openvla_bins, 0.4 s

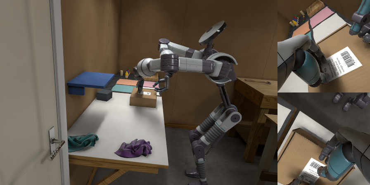R 162 -38 1832, -88 42 21, 46 85 25, 16, tips 20 28 153, 30 65 154, 6 64 154. L 14 -18 1840, -8 94 33, -7 33 -94, 31, tips 20 -32 153, 30 -83 154, 6 -84 154. Base. Camera 1509, 7 -95 -32

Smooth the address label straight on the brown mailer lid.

134 123 128 128 128 128 34 128 128 128 128 128 128 128 128 128 128 128 128 128 128 128 68 128 128 128 128 128 128 128 128 128 128 128 128
